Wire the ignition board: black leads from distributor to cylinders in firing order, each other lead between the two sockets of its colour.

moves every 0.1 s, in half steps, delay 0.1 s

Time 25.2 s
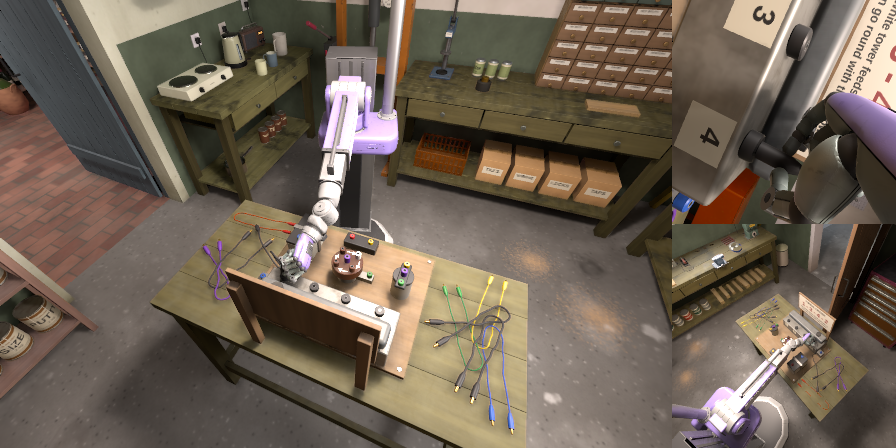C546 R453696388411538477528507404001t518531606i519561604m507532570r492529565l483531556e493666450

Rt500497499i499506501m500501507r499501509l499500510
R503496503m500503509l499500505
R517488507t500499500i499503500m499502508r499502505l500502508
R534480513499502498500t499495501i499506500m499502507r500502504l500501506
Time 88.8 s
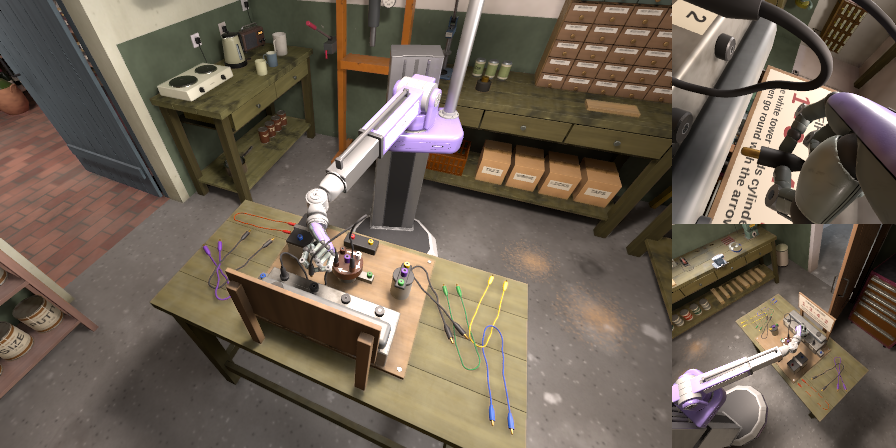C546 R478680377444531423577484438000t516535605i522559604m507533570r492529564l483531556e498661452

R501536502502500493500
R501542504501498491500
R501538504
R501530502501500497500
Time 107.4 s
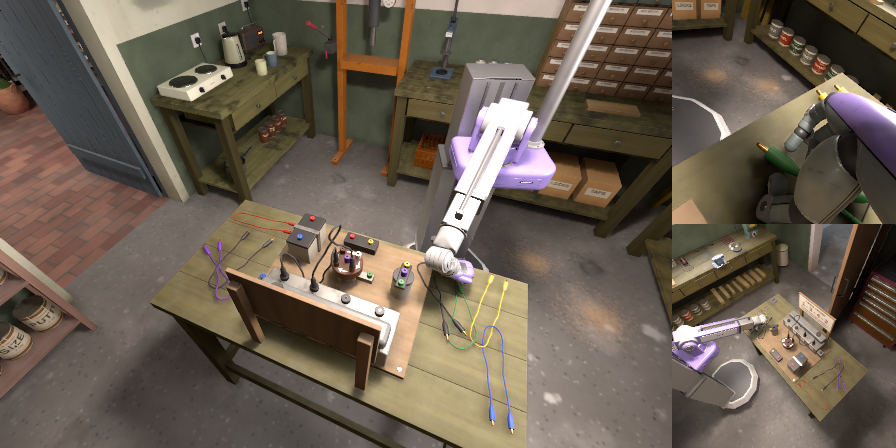C546 R600733407500596529600500500007t518527604i518566605m507533579r492530574l483531565e586678408

R501506502t499503499i500497499m499503508r499501504l500502505
Rt500504500i501495500
R498504501i501496500
Rt500503501i501496500
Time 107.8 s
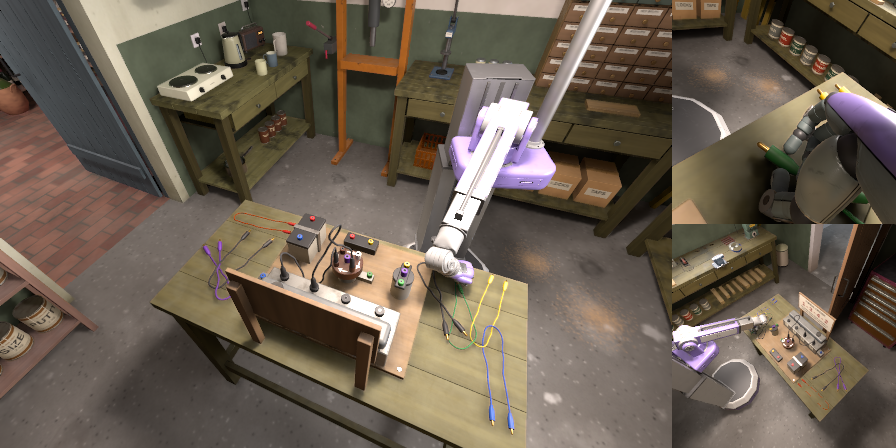C546 R600733407500596529600500500003t518531604i519562604m506536587r491531578l482532569e586678408

Rt499503500i500495499
Rt499503500
Rt499500500i500499499
Rt500502499i501498498m500499498r500500498
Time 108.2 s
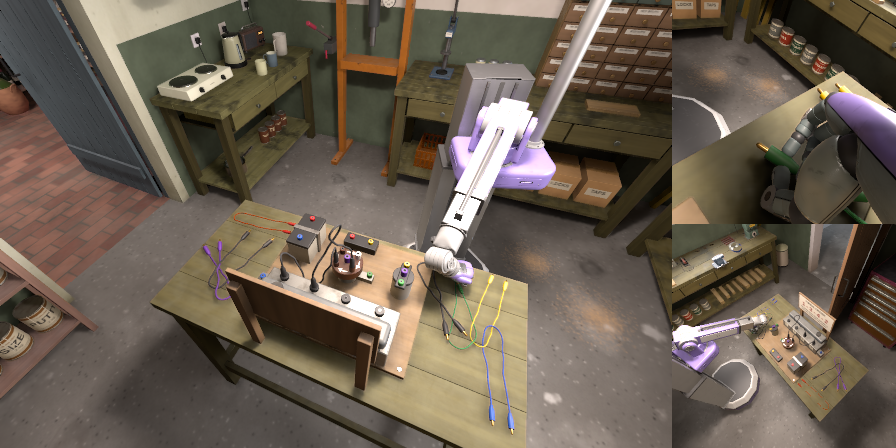C546 R600733407500596529600500500000t518533603i519558604m506536587r491531578l482532570e586678408

Rt500504498i501495497m501498496r500499496l501499497
Rt500505498i501494497m501498496l501499496
R500492500m500498496r500499496
R500478500t500504499i501493497m500498496r500499496l501499496
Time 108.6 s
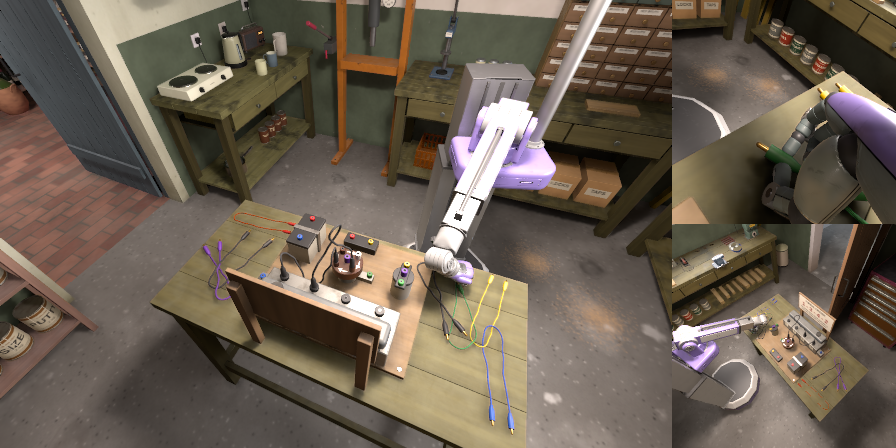C546 R600733407500596529600500500000t518535603i519558604m507534583r491531575l483531566e586678408

R501466502t500503499i501494497m500498496r500499496l501500496
R501462502t500501499i501495498m500499496r500499496l501500496
R501470502t500500499i501496498m500499496r500499496
Rm500500497r500499496
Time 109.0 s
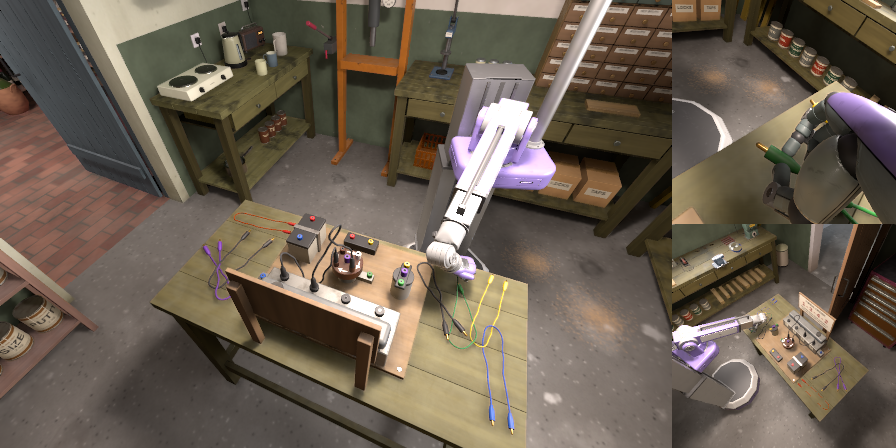C546 R600726407500596529600500500000t518535604i519559604m507533578r491529571l483531561e586673409

Rr500500497l500500501
Rm500501499
R498498501
hold
R500496500
R499478496496500499500
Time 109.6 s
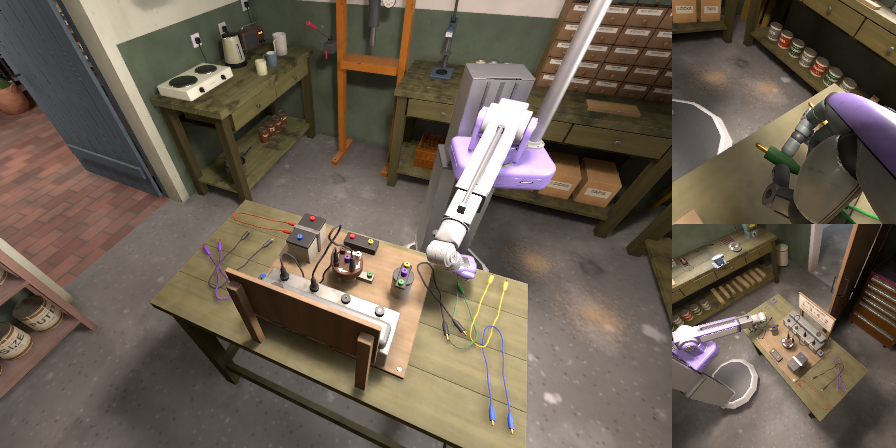C546 R600726407500596529600500500000t518534604i519558604m507533576r492529569l483531561e586672409

R498454488492502501500
R495432474484502502500
R492416460473500503500t499502498m500500501
R488410453469500502500t499503498m500500499r500500498
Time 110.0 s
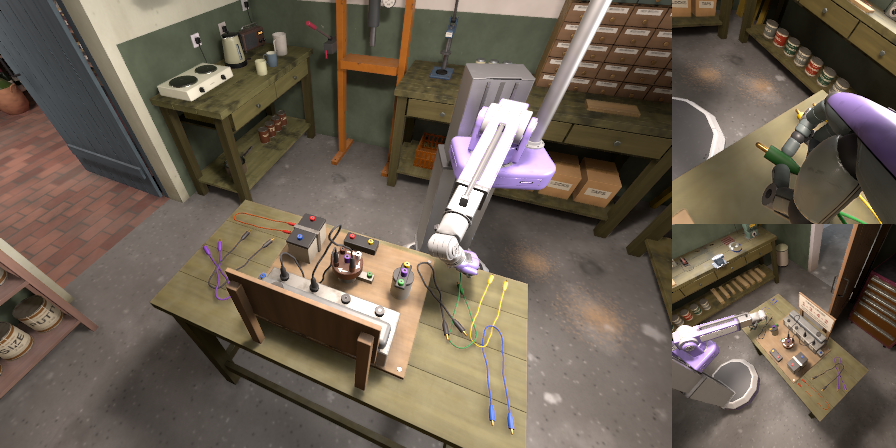C546 R599717404500597523600501499000t518534604i519558604m507533576r492529569l483531561e586664409

R486408450467500503500i501495497m500500498r500500497l501500500
R488406449467500503500t500504497m500500497r500500496l501500498
R488406449467498503500i501494497m500499496
R488408449469498502500t501505496i501493496r500500496l500500498
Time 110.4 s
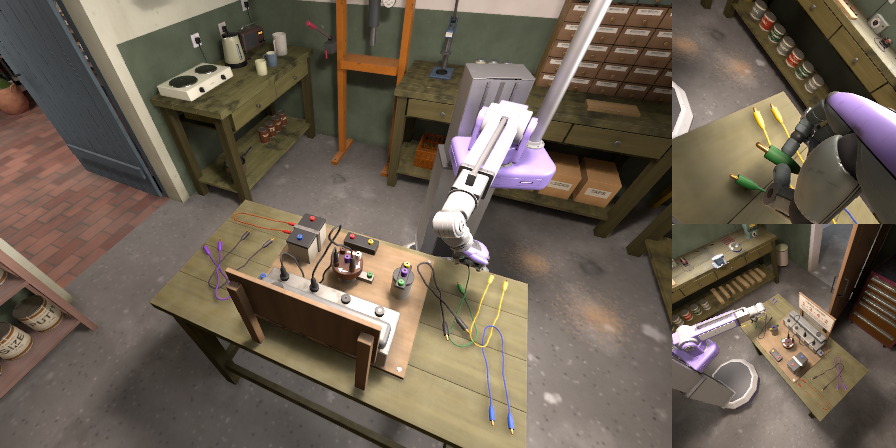C546 R597697392497600500600503499000t518535604i519558604m507533574r492529568l483531560e585645409

R488408449469498502500t501504497r500500496
R488408449469498502500m500500499
R488408449471496502500t500504497m500500499
R486408450471496502500
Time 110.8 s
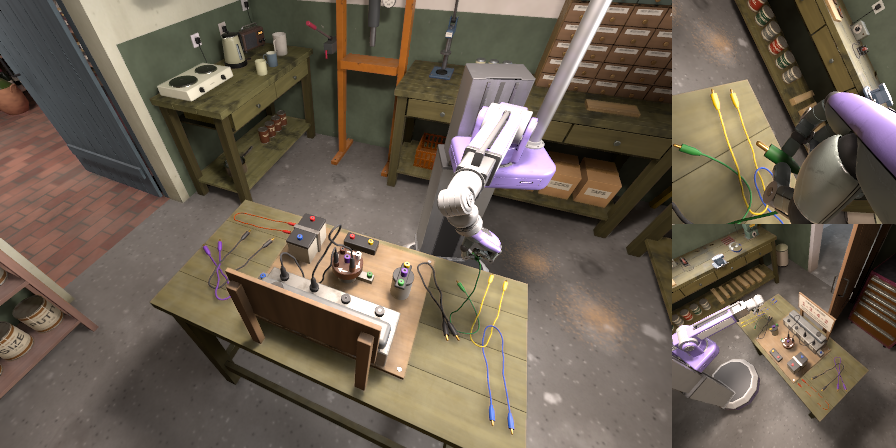C546 R595677380495597477600505500000t518536604i519558604m507532571r492529565l483531557e583628408

R486408450471496502500
R488408449471496502500
R488406449473498501500
R489406451473498501500
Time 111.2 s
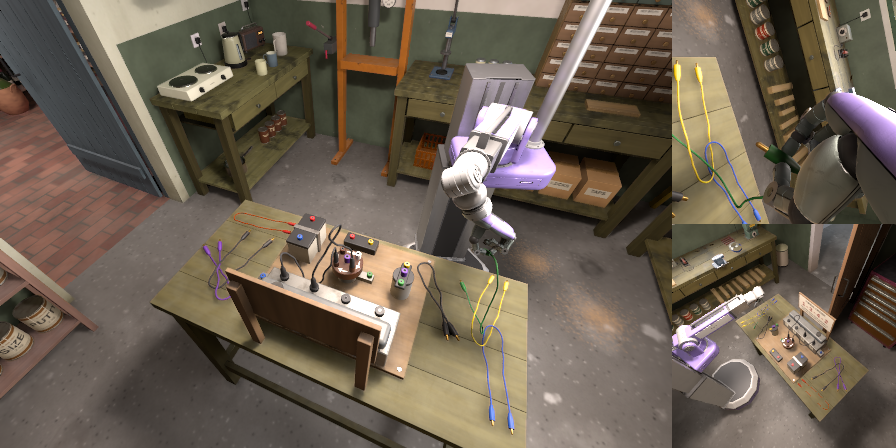C546 R592657368495590458600507502000t518536604i519558604m507532570r492529565l483531557e581613406

R489406451475496502500
R490404453475498502500
R490404455475498502500
R492402458478500504500
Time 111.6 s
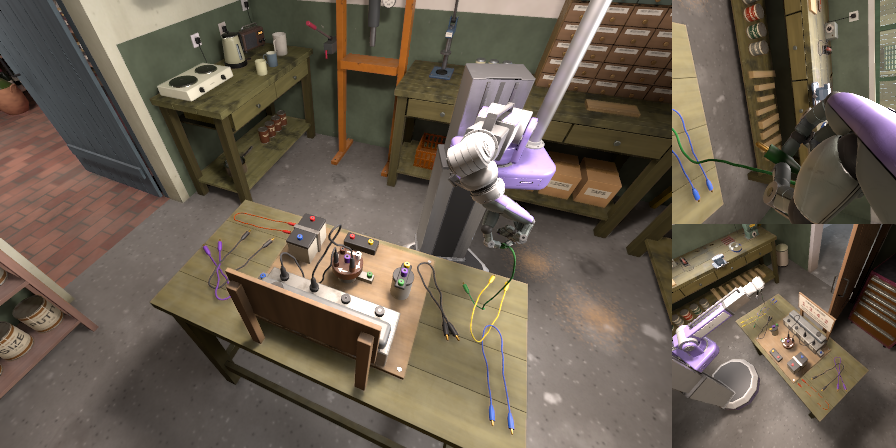C546 R590636357494581442600509503000t518536604i519558604m507532570r492529565l483531557e579599402

R494402460479502505500
R496400465480506509500
R501402474483510512500
R507416495488520515500
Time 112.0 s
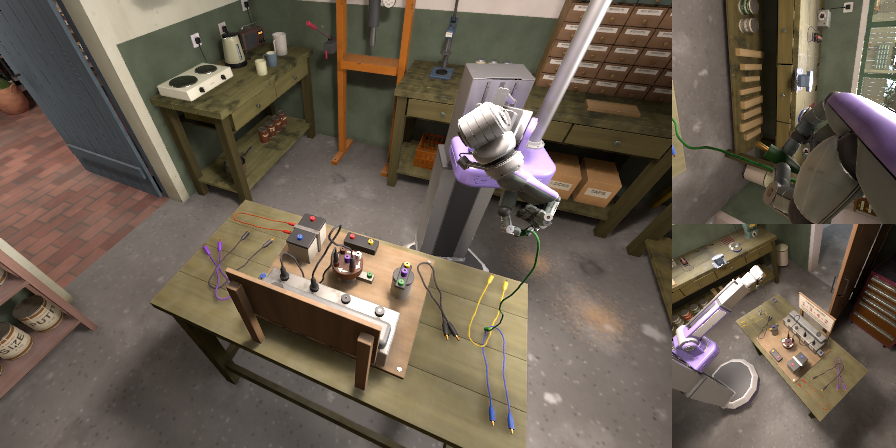C546 R588612347488570430599515498000t518536604i519558604m507532570r492529565l483531557e580578399

R507440519493528515500
R485486535493528505500
R457528541490524491500
R435560533489514476500
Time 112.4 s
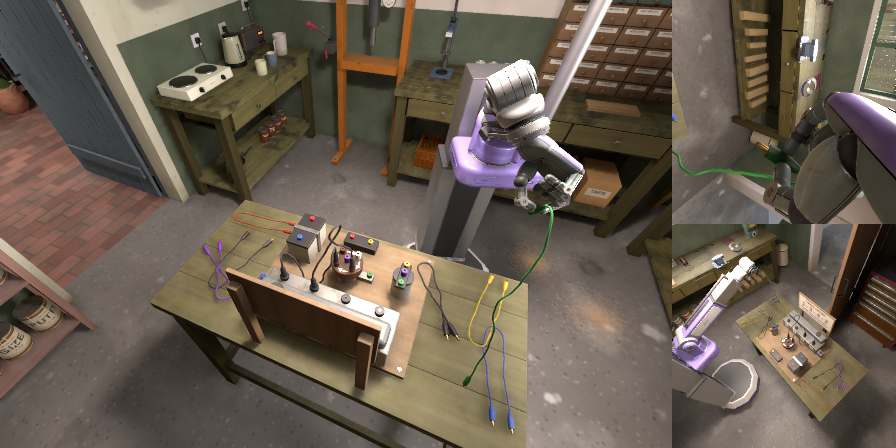C546 R587602350472566430596521481000t518536604i519558604m507532570r492529565l483531557e586573406

R428574523489504470500
R426580518489500468500
R428580517486500467500
R430582518483500470500
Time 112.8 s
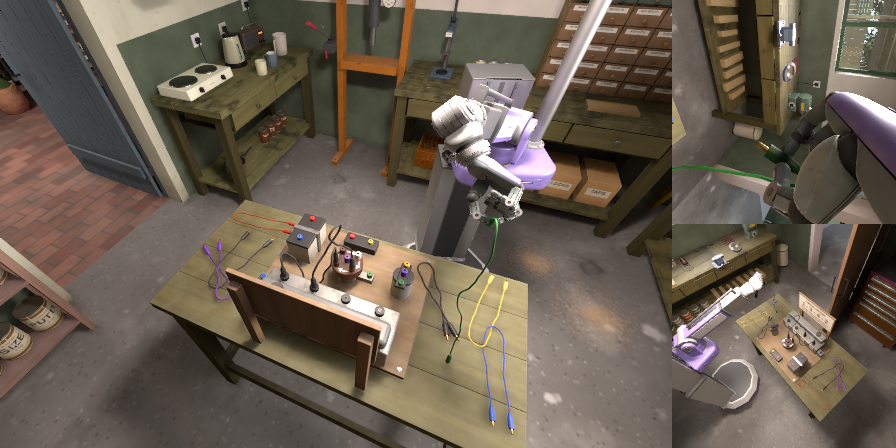C546 R573617355481565426597499475000t518536604i519558604m507532570r492529565l483531557e570592414

R433584519482502472500
R436588523480502479500
R442588529477504489500
R449590535477506500500
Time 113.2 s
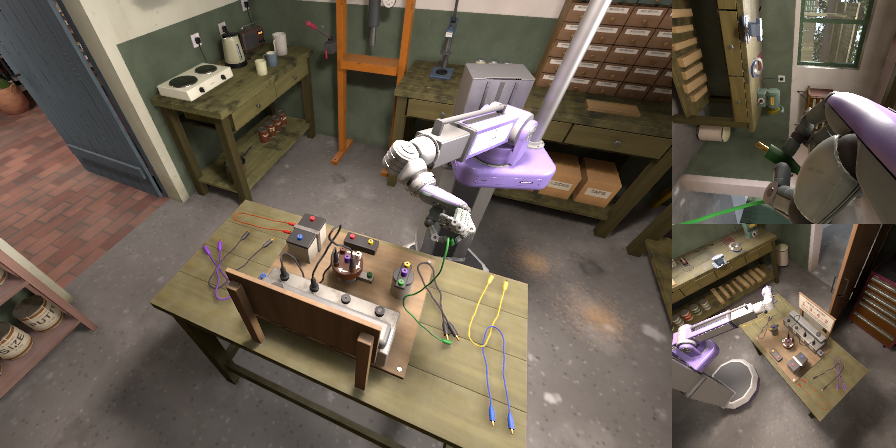C546 R559636359493556418594476476000t518536604i519558604m507532570r492529565l483531557e553616421

R457590541478506510500
R470582542482504521500
R481576543485504531500
R489568542489504536500
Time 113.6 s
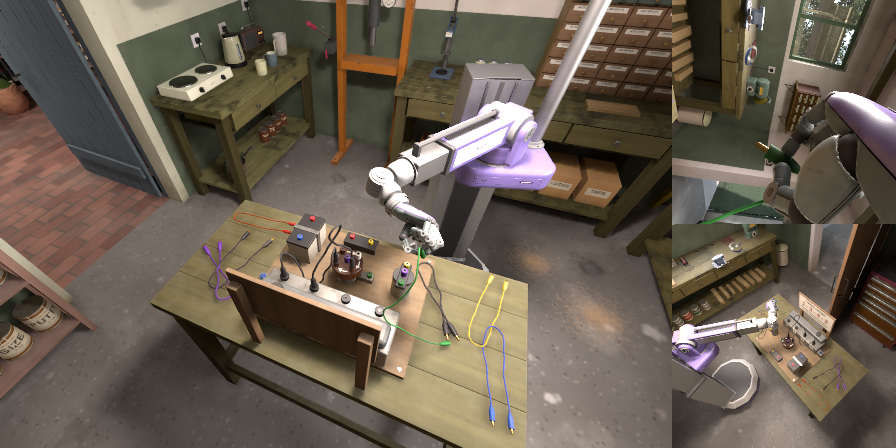C546 R549655367488541409595477477000t518536604i519558604m507532570r492529565l483531557e548638432

R491564541492502537500
R491564539492500537500
R492566532493500534500
R495560515497502522500
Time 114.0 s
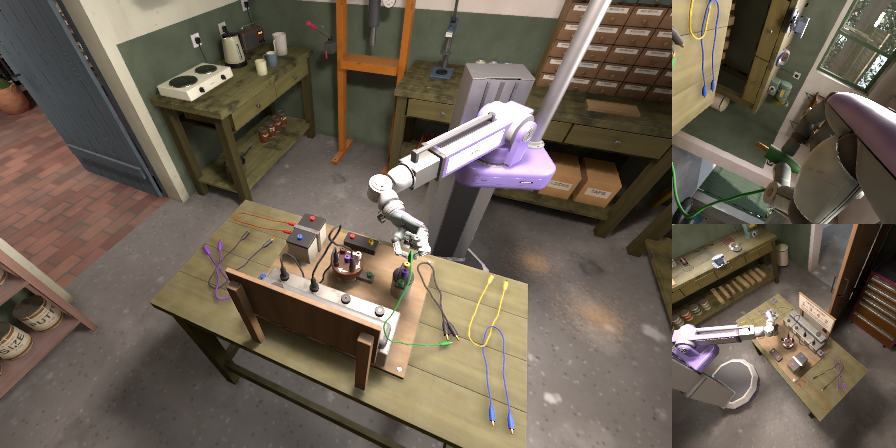C546 R546669376477528407597501476000t518536604i519558604m507532570r492529565l483531557e551649441

R496550499501500510500t500504496i501494497l501500500
R498528494501500504500
R499508498t500502497i500496498
Rt500501498
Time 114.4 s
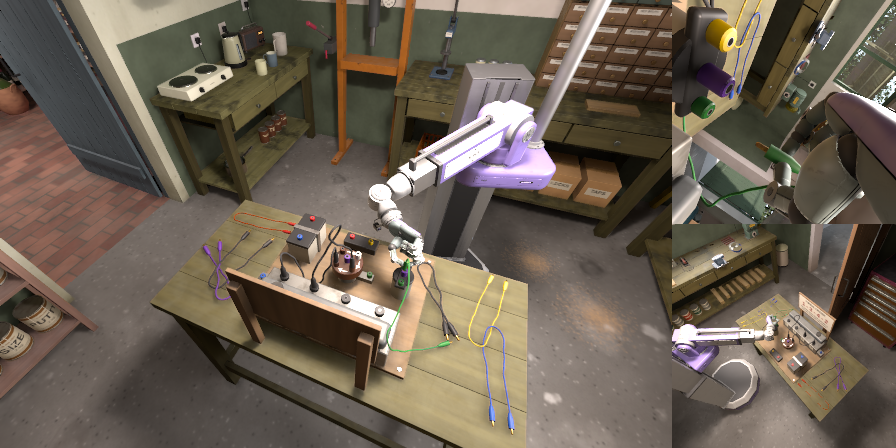C546 R545679377474523406596511476000t518536604i519559604m507532570r492529564l483531556e552657443

Rt500500499i501496498m500500502r500501500l501500503
Ri501496498m500501504r500501501l501500504
R500500500m500501505r500501502l500500505
R500510500
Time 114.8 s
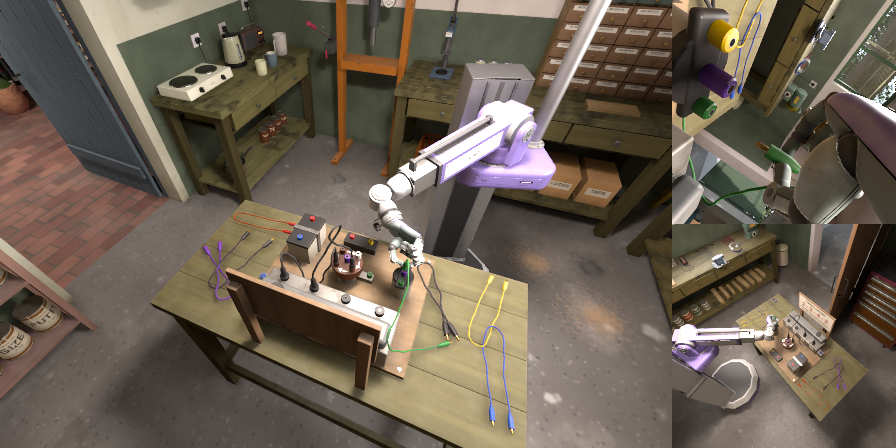C546 R545679377474524406596511476000t518535603i519559605m507532572r492529566l483531558e552657443

R500524500502500499500
R501536502
R501544502502500499500m500500501r499500500
R499540503
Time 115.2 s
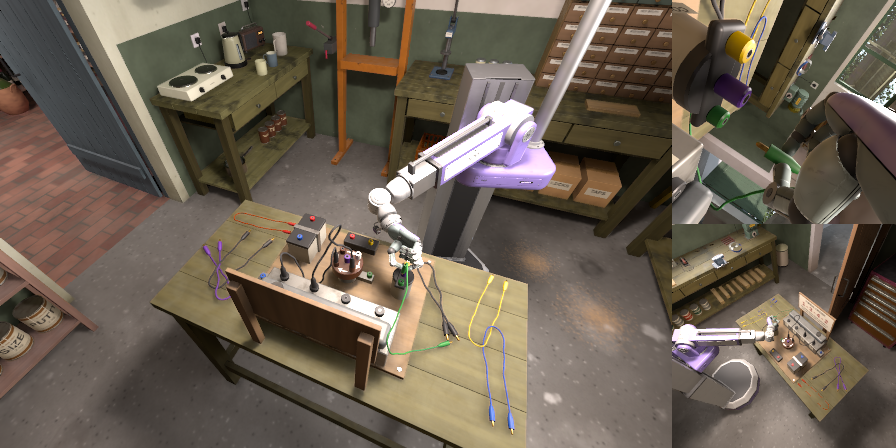C546 R544684377474524407596511476000t518535603i519559604m507533575r492530568l483531561e552661442

R498532501502500499500
R500520500
R502514499
R501508502
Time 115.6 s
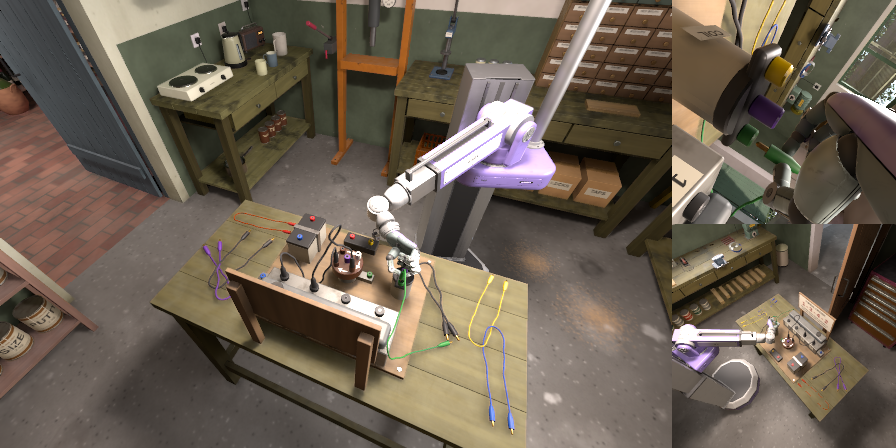C546 R544692377474525407596511476000t518535603i519559604m507533576r492530568l482531561e551667442

R501506502
hold
R500504500i501495498m500500499r500500499
Rt500502498i501494497m500500498r500500497l501500499
